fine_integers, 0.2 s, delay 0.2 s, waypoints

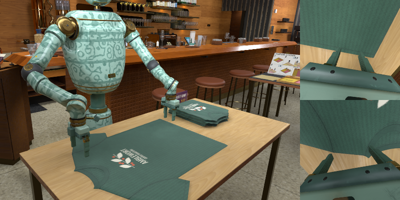R 387 -418 55, 0 0 -100, 99 -12 0, 110. L 455 191 51, -1 0 -100, -99 12 1, 55. Base. Camera 1234 -978 597, -60 74 -30, 77 63 3
38699,-41835,5489,23468,20810,11,11000,45469,19077,5098,20818,-23470,-54,5515,0,0,0

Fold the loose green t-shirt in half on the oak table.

38518,-41680,4481,23474,20824,7,7082,45406,19013,4161,20951,-23369,-16,5515,-2,0,0
